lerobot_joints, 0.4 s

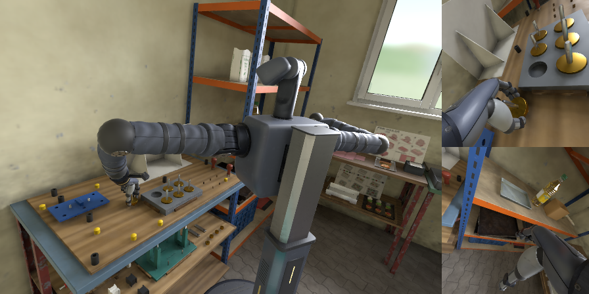R joints 101 107 -93 129 -100 63 -158, 391 -430 230, 0 0 -100, 100 5 0, 96, tips 15 -12 123, 21 106 124, 4 106 125, -13 107 122, -28 104 102. L joints 55 106 -95 109 128 -19 -58, 336 491 38, 0 0 -100, -90 44 0, 43, tips 15 -17 124, 24 -75 125, 6 -75 125, -10 -40 61, -21 -40 55. Torso joints 714. Base. Camera -585 569 632, 84 -44 -33, -42 -90 12
{"right_j1.pos": 101.1, "right_j2.pos": 107.0, "right_j3.pos": -92.7, "right_j4.pos": 128.7, "right_j5.pos": -100.4, "right_j6.pos": 63.2, "right_j7.pos": -158.5, "right_grip.pos": 100, "right_thumb_x.pos": 15.0, "right_thumb_y.pos": -12.0, "right_thumb_z.pos": 123.1, "right_index_x.pos": 21.1, "right_index_y.pos": 105.6, "right_index_z.pos": 124.2, "right_middle_x.pos": 4.0, "right_middle_y.pos": 106.3, "right_middle_z.pos": 125.3, "right_ring_x.pos": -12.5, "right_ring_y.pos": 106.7, "right_ring_z.pos": 121.6, "right_little_x.pos": -28.1, "right_little_y.pos": 104.4, "right_little_z.pos": 102.2, "left_j1.pos": 54.7, "left_j2.pos": 105.9, "left_j3.pos": -95.3, "left_j4.pos": 109.1, "left_j5.pos": 128.2, "left_j6.pos": -19.3, "left_j7.pos": -58.3, "left_grip.pos": 45, "left_thumb_x.pos": 15.1, "left_thumb_y.pos": -16.9, "left_thumb_z.pos": 124.2, "left_index_x.pos": 24.2, "left_index_y.pos": -74.7, "left_index_z.pos": 125.3, "left_middle_x.pos": 6.5, "left_middle_y.pos": -75.5, "left_middle_z.pos": 125.2, "left_ring_x.pos": -9.8, "left_ring_y.pos": -39.9, "left_ring_z.pos": 60.7, "left_little_x.pos": -20.8, "left_little_y.pos": -39.8, "left_little_z.pos": 54.6, "t1.pos": 714.4, "forward.pos": 0.0, "left.pos": 0.0, "turn_left.pos": 0.0}

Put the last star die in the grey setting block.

{"right_j1.pos": 101.1, "right_j2.pos": 106.9, "right_j3.pos": -92.7, "right_j4.pos": 128.6, "right_j5.pos": -100.5, "right_j6.pos": 63.1, "right_j7.pos": -158.5, "right_grip.pos": 100, "right_thumb_x.pos": 14.9, "right_thumb_y.pos": -12.0, "right_thumb_z.pos": 123.1, "right_index_x.pos": 21.1, "right_index_y.pos": 105.6, "right_index_z.pos": 124.2, "right_middle_x.pos": 3.9, "right_middle_y.pos": 106.3, "right_middle_z.pos": 125.3, "right_ring_x.pos": -12.6, "right_ring_y.pos": 106.7, "right_ring_z.pos": 121.6, "right_little_x.pos": -28.2, "right_little_y.pos": 104.3, "right_little_z.pos": 102.2, "left_j1.pos": 51.1, "left_j2.pos": 109.4, "left_j3.pos": -84.7, "left_j4.pos": 116.5, "left_j5.pos": 120.4, "left_j6.pos": -24.8, "left_j7.pos": -49.2, "left_grip.pos": 30, "left_thumb_x.pos": 16.0, "left_thumb_y.pos": -36.9, "left_thumb_z.pos": 120.4, "left_index_x.pos": 22.9, "left_index_y.pos": -64.3, "left_index_z.pos": 123.5, "left_middle_x.pos": 6.3, "left_middle_y.pos": -64.8, "left_middle_z.pos": 122.5, "left_ring_x.pos": -9.7, "left_ring_y.pos": -41.2, "left_ring_z.pos": 57.2, "left_little_x.pos": -21.0, "left_little_y.pos": -40.2, "left_little_z.pos": 51.9, "t1.pos": 714.4, "forward.pos": 0.0, "left.pos": 0.0, "turn_left.pos": 0.0}
